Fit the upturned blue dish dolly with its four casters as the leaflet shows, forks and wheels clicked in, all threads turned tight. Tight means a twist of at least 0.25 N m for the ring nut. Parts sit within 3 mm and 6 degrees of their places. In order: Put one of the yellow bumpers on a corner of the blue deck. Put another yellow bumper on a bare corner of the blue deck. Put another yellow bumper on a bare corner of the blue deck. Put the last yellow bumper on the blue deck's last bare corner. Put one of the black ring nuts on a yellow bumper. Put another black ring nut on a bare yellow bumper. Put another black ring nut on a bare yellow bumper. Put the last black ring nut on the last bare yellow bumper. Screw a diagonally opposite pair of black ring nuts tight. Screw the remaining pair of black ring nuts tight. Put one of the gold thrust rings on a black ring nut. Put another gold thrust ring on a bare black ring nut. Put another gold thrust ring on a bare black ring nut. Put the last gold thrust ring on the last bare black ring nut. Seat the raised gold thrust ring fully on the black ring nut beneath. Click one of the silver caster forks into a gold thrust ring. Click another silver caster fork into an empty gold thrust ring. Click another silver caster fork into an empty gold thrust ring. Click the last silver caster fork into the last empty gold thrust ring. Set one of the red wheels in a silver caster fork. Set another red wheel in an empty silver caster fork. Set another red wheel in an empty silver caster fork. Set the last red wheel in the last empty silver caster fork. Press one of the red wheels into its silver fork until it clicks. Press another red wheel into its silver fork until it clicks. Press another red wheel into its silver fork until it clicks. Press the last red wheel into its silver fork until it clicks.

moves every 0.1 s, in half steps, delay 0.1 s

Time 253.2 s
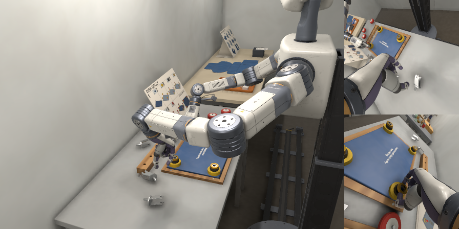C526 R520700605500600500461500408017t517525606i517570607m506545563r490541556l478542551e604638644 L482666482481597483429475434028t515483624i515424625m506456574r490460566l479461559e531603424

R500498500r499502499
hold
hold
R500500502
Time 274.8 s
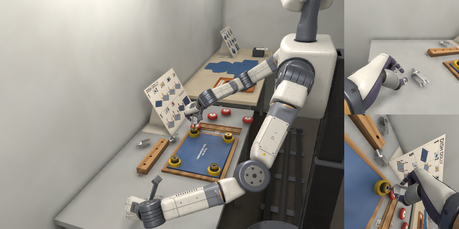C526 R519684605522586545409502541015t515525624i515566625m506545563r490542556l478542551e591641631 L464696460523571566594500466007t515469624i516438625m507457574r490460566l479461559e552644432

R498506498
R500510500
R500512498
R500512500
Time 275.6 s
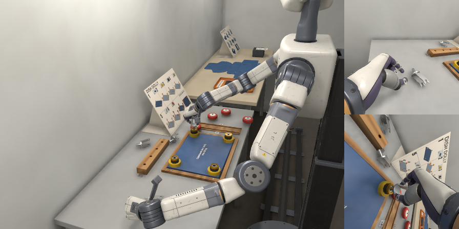C526 R519687604523587545410502543015t514525624i515566625m506545563r490543556l478542551e591642630 L464696460523571566594500466007t515469624i516438625m507457574r490460566l479461559e552644432

R500500500
hold
hold
hold
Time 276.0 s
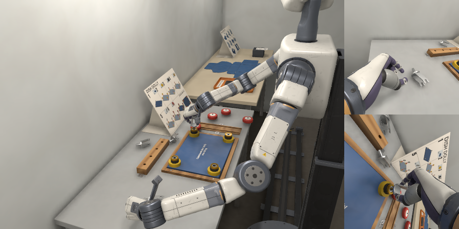C526 R519687604523587544410502543015t515525624i515566625m506545563r490543556l478542551e591642630 L464696460523571566594500466007t515469624i516438625m507457574r490460566l479461559e552644432

hold
hold
R500504500
R500508500
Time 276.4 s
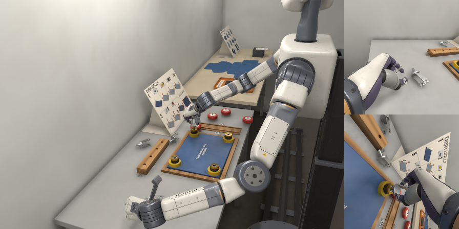C526 R519687604523587544410502543015t515525625i515566625m506545563r490543556l478542551e591642630 L464696460523571566594500466007t515469624i516438625m507457574r490460566l479461559e552644432

R502512500
R502516500
R502520500
R500524500
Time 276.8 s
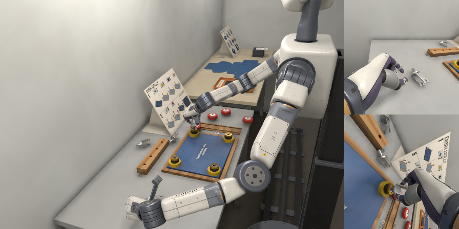C526 R519688604523587545410502543015t514526624i515566625m506545563r490543556l478542551e591642629 L464696460523571566594500466007t515469624i516438625m507457574r490460566l479461559e552644432

R500500500
Rt504518495i503481494
hold
hold
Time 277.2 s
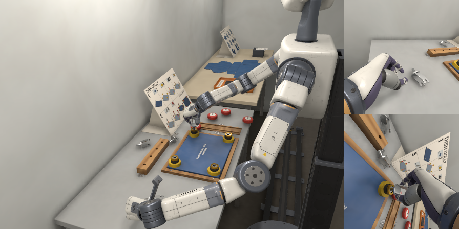C526 R519687604523587545410502543015t514526624i515566625m506545563r490543556l478542551e591642629 L464696460523571566594500466007t515469624i516438625m507457574r490460566l479461559e552645432

hold
hold
R502504500
R502506500
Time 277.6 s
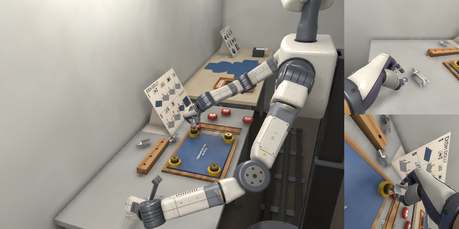C526 R519687604523587544410502543015t514526624i515566625m506545563r490543556l478542551e591643629 L464696460523571566594500466007t515469624i516438625m507457574r490460566l479461559e552644432

Rt501518495
hold
hold
R500502500
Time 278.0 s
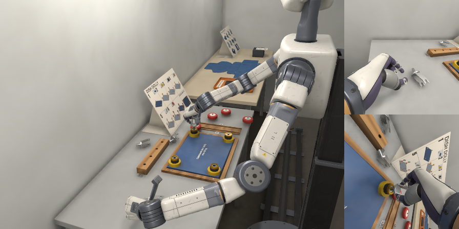C526 R519688605523587545410502543015t513526624i515566625m506545563r490543556l478542551e591643629 L464696460523571566594500466007t515469624i516438625m507457574r490460566l479461559e552644432

R502502500
R504502498
R502500496
R500500498
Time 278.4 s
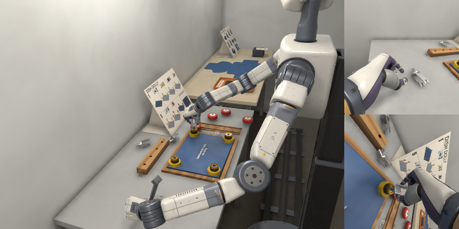C526 R519688605523587544410502543015t513526624i515566625m506545563r490543556l478542551e591643630 L464696460523571566594500466007t515469624i516438625m507457574r490460566l479461559e552644432

R498504500
hold
R500506500
hold
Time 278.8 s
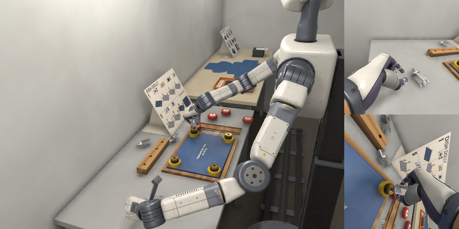C526 R519688604523587544410502543015t512526624i515566625m506545563r490543556l478542551e591643629 L464696460523571566594500466007t515469624i516438625m507457574r490460566l479461559e552644432

R500506500
hold
R500508500
hold
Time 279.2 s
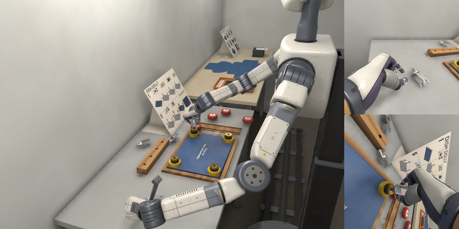C526 R519688604523587545410502543015t511526624i515566625m506545563r490543556l478542551e591643629 L464696460523571566594500466007t515469624i516438625m507457574r490460566l479461559e552644432

R500506500
hold
hold
hold
R502502500
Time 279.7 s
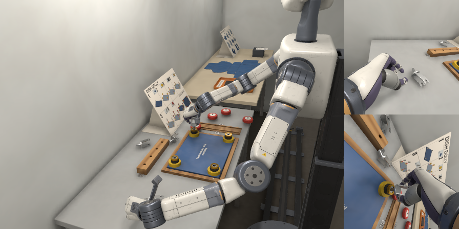C526 R519688604523587545410502543015t510526624i515566625m506545563r490543556l478542551e591643629 L464696460523571566594500466007t515469624i516438625m507457574r490460566l479461559e552644432

hold
R502502500
R500500498
R500502498
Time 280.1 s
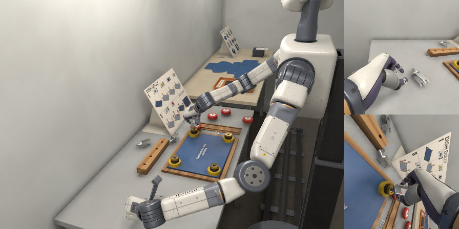C526 R519688604523587544410502543015t511526624i515566625m506545563r490543556l478542551e591643629 L464696460523571566594500466007t515469624i516438625m507457574r490460566l479461559e552644432

R498500500
R496500502
hold
R498504502
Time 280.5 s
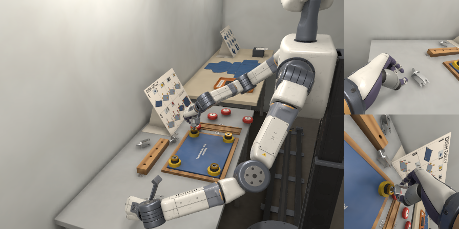C526 R519688604523587544410503543015t511526624i515566625m506545563r490543556l478542551e591643629 L464696460523571566594500466007t515469624i516438625m507457574r490460566l479461559e552644432

hold
R500506502
hold
R502506500
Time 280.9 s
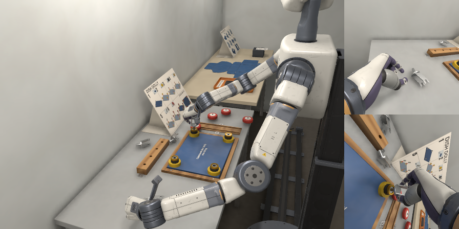C526 R518688604523587544410502543015t511526624i515566625m506545563r490543556l478542551e591643629 L464696460523571566594500466007t515469624i516438625m507457574r490460566l479461559e552644432

R502504500
R502502502
R502502504
hold
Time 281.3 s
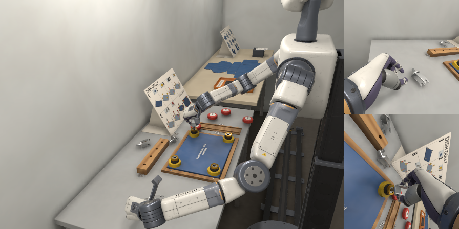C526 R518688604523587544410502543015t510526624i515566625m506545563r490543556l478542551e591643629 L464696460523571566594500466007t515469624i516438625m507457574r490460566l479461559e552644432

R506500501
R504500500
R502504500
R498506500
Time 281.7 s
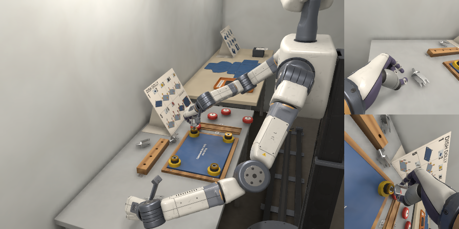C526 R519688605523587544410502542015t512526624i515566625m506545563r490543556l478542551e591643630 L464696460523571566594500466007t515469624i516438625m507457574r490460566l479461559e552644432

R500506500
hold
R502504500
R502502496
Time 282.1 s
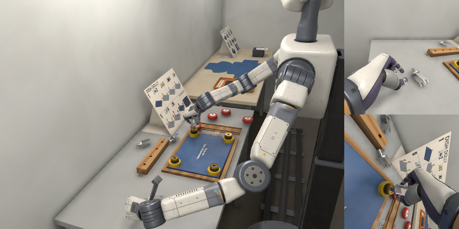C526 R519688605523587544410502543015t511526624i515566625m506545563r490543556l478542551e591643629 L464696460523571566594500466007t515469624i516438625m507457574r490460566l479461559e552644432

R504502496t505518495
hold
R502500498
R500502498
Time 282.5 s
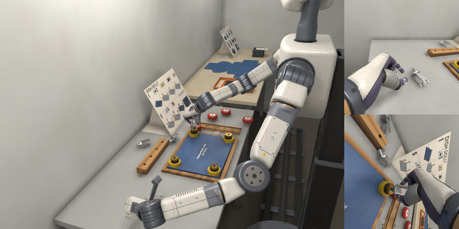C526 R519688604523587544410502543015t512526624i515566625m506545563r490543556l478542551e591643629 L464696460523571566594500466007t515469624i516438625m507457574r490460566l479461559e552644432

R500502496
R498500496
R496502498
R498504500
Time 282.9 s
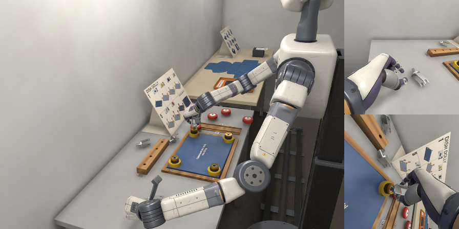C526 R519687604523587544410502543015t513526624i515566625m506545563r490543556l478542551e591643629 L464696460523571566594500466007t515469624i516438625m507457574r490460566l479461559e552644432

R500506500
R500506500
R500504502
R498502502
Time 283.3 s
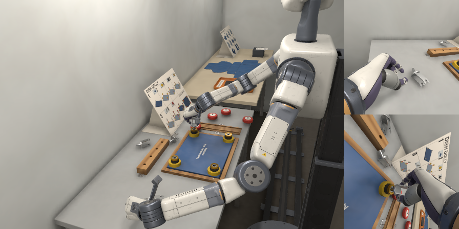C526 R519688604523586545410502543015t512526624i515566625m506545563r490543556l478542551e591643629 L464696460523571566594500466007t515469624i516438625m507457574r490460566l479461559e552644432

R496502500
R496500500
R498498502
R498500504
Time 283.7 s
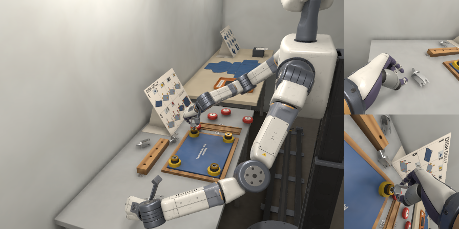C526 R519688604523586544410503543015t511526624i515566625m506545563r490543556l478542551e591643629 L464696460523571566594500466007t515469624i516438625m507457574r490460566l479461559e552644432

R496500504
R496498504
R498500502t502518495
R500504502
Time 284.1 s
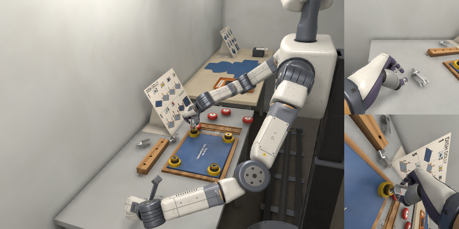C526 R518687604523587544410503542015t513525624i515566625m506545563r490543556l478542551e591643629 L464696460523571566594500466007t515469624i516438625m507457574r490460566l479461559e552644432

R502506500
R502508500
R502508500
R504508500
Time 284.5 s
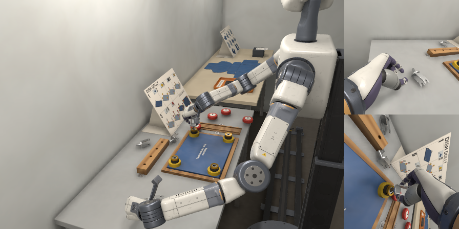C526 R518688605523587544410502543015t512526624i515566625m506545563r490543556l478542551e591643629 L464696460523571566594500466007t515469624i516438625m507457574r490460566l479461559e552644432

R506506499
R506504503
hold
R506502505
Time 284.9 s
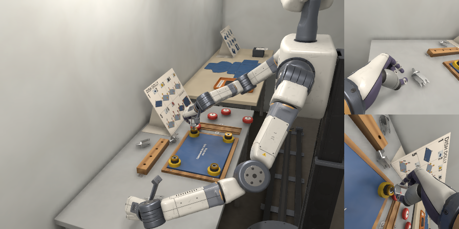C526 R518688605523587545410502543015t512526624i515566625m506545563r490543556l478542551e591643629 L464696460523571566594500466007t515469624i516438625m507457574r490460566l479461559e552644432

R506500503
R506502501
R502498498
R500498500
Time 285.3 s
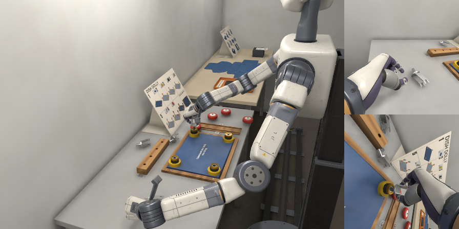C526 R519688605523587544410502543015t512526624i515566625m506545563r490543556l478542551e592643629 L464696460523571566594500466007t515469624i516438625m507457574r490460566l479461559e552644432

R498500502
R498504502
R498506500
R500508498
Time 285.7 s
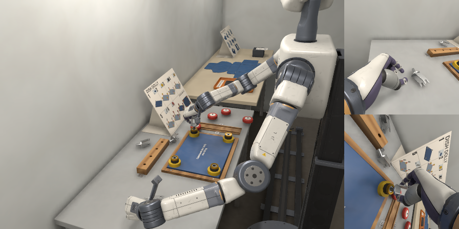C526 R519688605523587544410502543015t512526624i515566625m506545563r490543556l478542551e592643629 L464696460523571566594500466007t515469624i516438625m507457574r490460566l479461559e552644432

R500508500
R500508500
R500508500
R500508500
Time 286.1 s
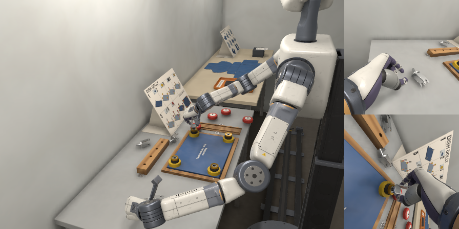C526 R519690605523587544410502543015t512526624i515566625m506545563r490543556l478542551e592644629 L464696460523571566594500466007t515469624i516438625m507457574r490460566l479461559e552644432

R500508500
R500508500
R500508500
R500508500
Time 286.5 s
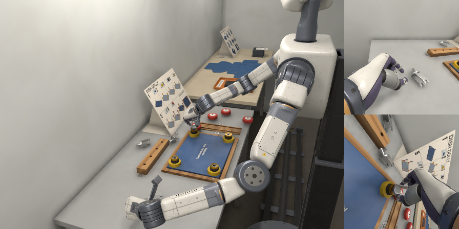C526 R519691605523587544410502543015t512526624i515566625m506545563r490543556l478542551e592644629 L464696460523571566594500466007t515469624i516438625m507457574r490460566l479461559e552644432

R500508500
R502508500t501518496
R502508500
R500508502
